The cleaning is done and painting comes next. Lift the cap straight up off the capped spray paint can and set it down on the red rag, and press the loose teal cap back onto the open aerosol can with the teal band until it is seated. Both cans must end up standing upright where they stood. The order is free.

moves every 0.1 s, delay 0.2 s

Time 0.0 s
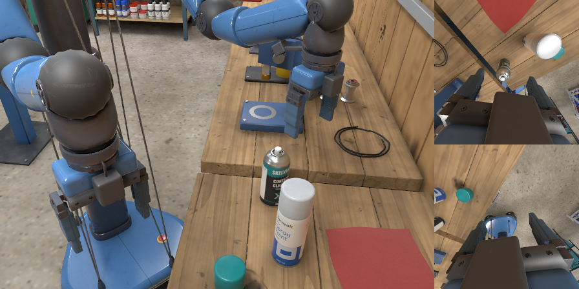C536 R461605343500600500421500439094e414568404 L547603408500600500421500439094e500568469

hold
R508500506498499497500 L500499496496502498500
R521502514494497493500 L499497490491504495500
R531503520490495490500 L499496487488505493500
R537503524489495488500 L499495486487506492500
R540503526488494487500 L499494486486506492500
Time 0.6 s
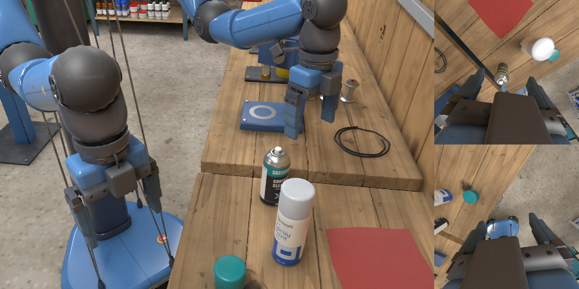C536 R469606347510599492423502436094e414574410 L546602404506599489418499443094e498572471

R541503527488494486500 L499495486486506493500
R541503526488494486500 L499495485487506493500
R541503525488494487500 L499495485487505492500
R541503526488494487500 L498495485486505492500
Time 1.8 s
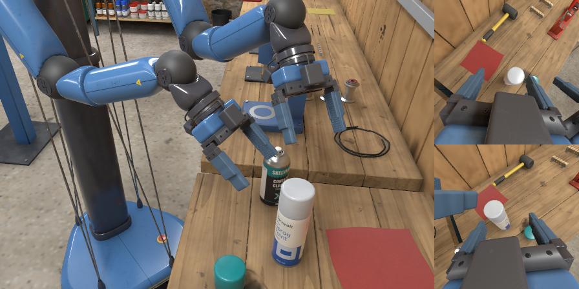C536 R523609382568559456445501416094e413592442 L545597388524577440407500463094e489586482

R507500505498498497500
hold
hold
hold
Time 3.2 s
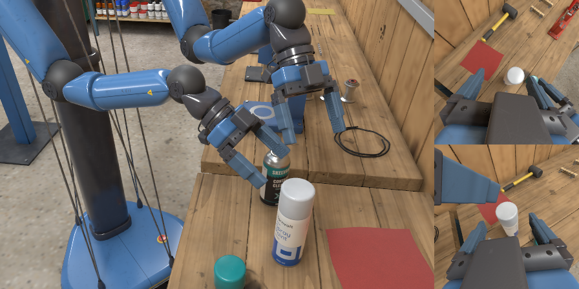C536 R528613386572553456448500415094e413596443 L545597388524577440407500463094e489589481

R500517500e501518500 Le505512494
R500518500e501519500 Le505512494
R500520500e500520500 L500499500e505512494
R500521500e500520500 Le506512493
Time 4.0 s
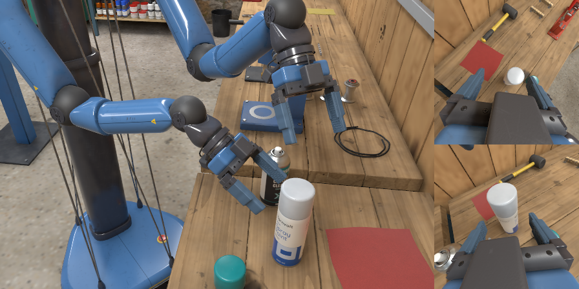C536 R528631385572553456448500415094e413615443 L545596388524577440407500463094e494600474

R500519500e501520500 Le506511493
R500519500e501520500 Le506510493
R500517500e501520500 Le506510493
R500516500e501518500 L500500500e505509494
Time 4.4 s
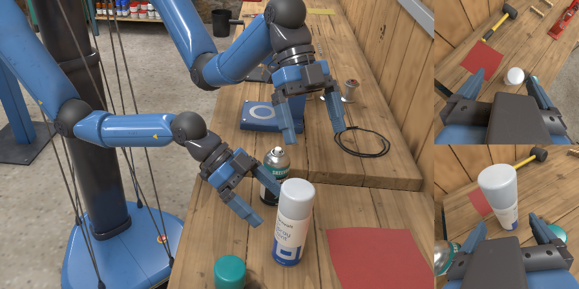C536 R528640386572553456448500415094e413622443 L545596388524577440407500463094e496604472

R500514500e500515500 Le504507495
R499512501e500512500 Le503506496
R499510501e500510500 Le503505497
R500508500e500508500 Le502504498
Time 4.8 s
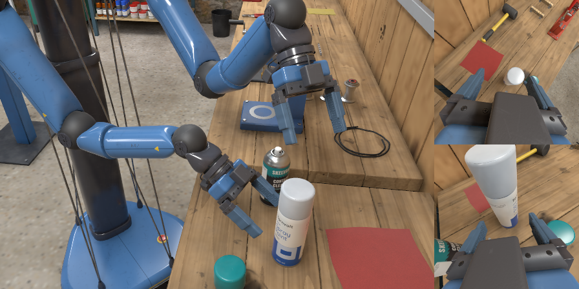C536 R528648385572553456448500415094e413631443 L545596388524577440407500463094e498608469

R500505500e501505500
R500503500e500503500
hold
hold
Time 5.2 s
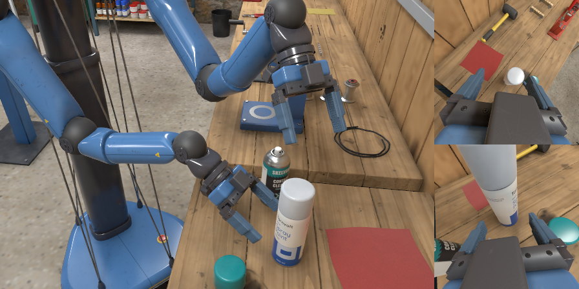C536 R528651385572553456448500415094e413634443 L545596388524577440407500463094e499609468

hold
R507505496 L494512498
R515510491 L489524496
R520511488 L485534494
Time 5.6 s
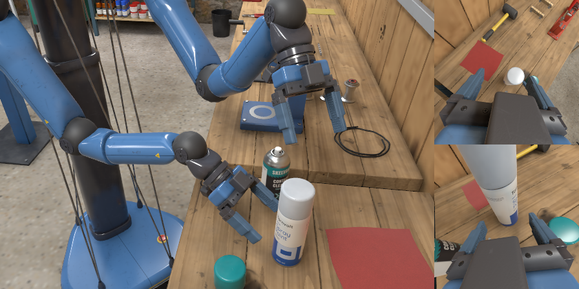C536 R529652385572553456448500415094e414633443 L544598388524577440407500463094e498610468

R521509487 L484539492
R519506488 L487540489
R516503490 L492537487
R509501495 L498530485
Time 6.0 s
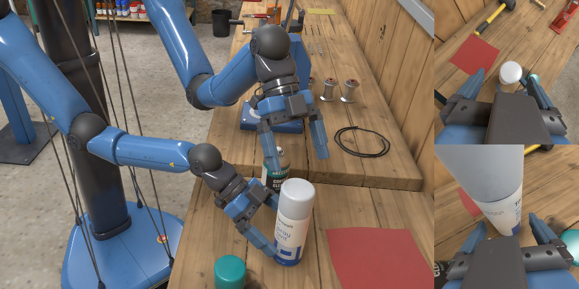C536 R538656379572553456448500415094e422626438 L538615384524577441407500463094e490619472

R502500499 L504524484
L506519485
L505516488
L502509494
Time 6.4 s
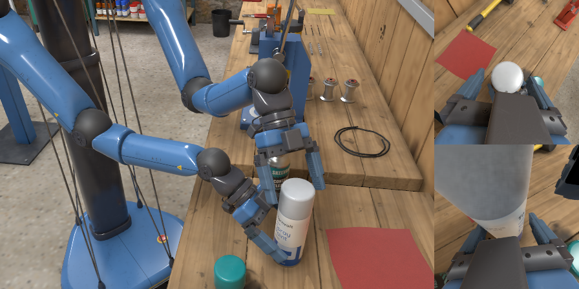C536 R540656378572553456448500415094e425624437 L539626377524577441407500463094e489620472

hold
L500499500
R500500500500500500460 L500499500499500500460
R500500500500500500460 L500499500500500500460
R500499500500500500460 L500500501500500500460
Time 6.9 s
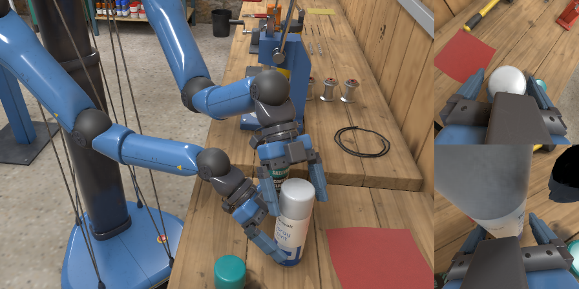C536 R540656378572553456448500415094e425624437 L539629376524577440407500463094e489620472

hold
R500500500500500500460 L500500500500500500460
R500500500500500500460 L500499500500500500460
R499500500500500500490 L500499500500500500490
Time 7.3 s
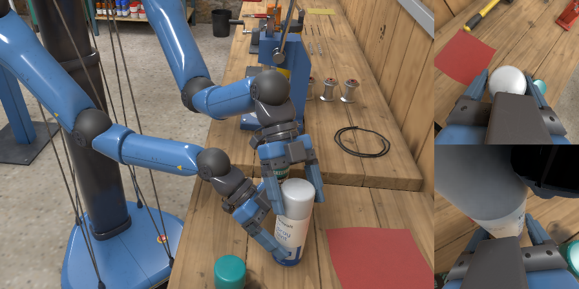C536 R540656378572553456448500415072e425624437 L540629376524576440407500463070e489620472

R499500500500500500490 L500499500500500500490
R499500500500500500490 L500499501500500500490
hold
hold
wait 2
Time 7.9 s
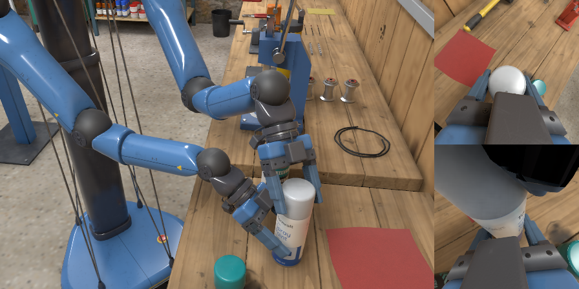C536 R540656378572553456448500415068e425624437 L540629376524576440407500463068e489620472

hold
R499502500500500501500 L500497500
R499505500 L500494500
R499507500 L499492500
R499509501501500502500 L499489500
R498510501 L500485500
L500482500
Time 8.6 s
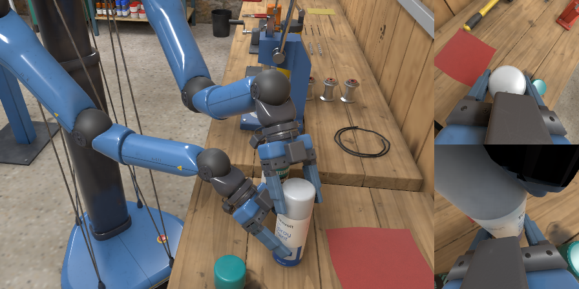C536 R541656378573553456448500415068e425624437 L539628376523577441407500463068e489619471

R498507501 L499489502
R499505501 L500489500
R499502501500500500500 L501486499
R499500501500500500527 L500484499
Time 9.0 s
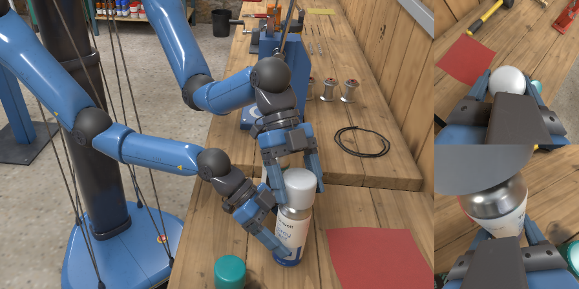C536 R540656378572554456448500415068e425623437 L539621376524576440407500463068e490617470

R499499501500500500500 L500485500
L499488501
hold
R500499500
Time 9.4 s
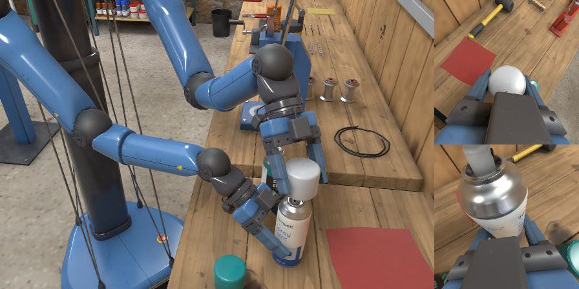C536 R540656378572553456448500415068e425624437 L540614376524577440407500463068e491614468

L500500500
hold
hold
hold
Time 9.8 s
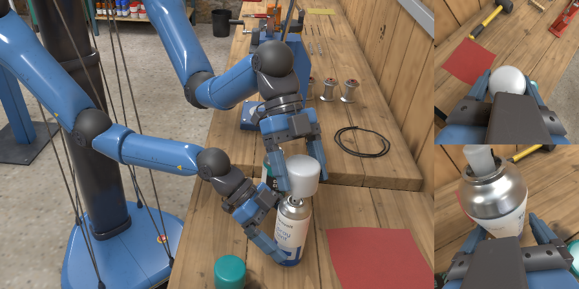C536 R540656378572553456448500415094e425624437 L540614376524577440407500463068e491614467

R488495508 L513500503
R476490514 L529500506500501500500
R471489513500500501500 L541501509
R473490508501500502500 L546505510500500500500
R476495501504498508500 L543518509
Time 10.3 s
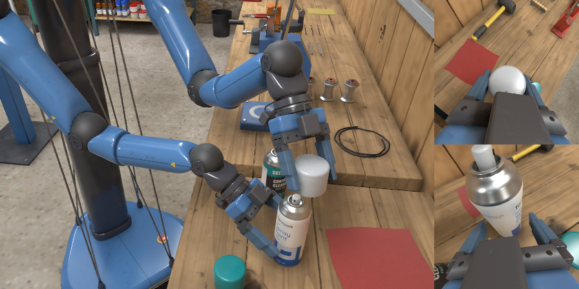C536 R535654381572553456448500415094e420629440 L546614377523577440407500464068e495612468

R480499493506496513500 L536530507500500500500
R483500487507496516500 L527541505
R483500485508496516500 L521546504501500500500
R483500485508496516500 L518549504
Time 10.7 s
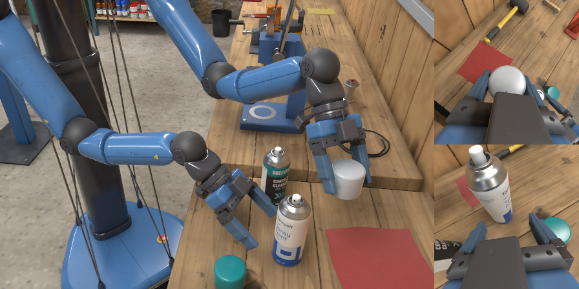C536 R524652382567563461450499413094e415632440 L564622380523577440407500464068e503609471

R482500484508496516500 L517548504500501500500
R482500484508495516500 L516548504
R483499484508495516500 L515547504
R483499483507496516500 L510541503
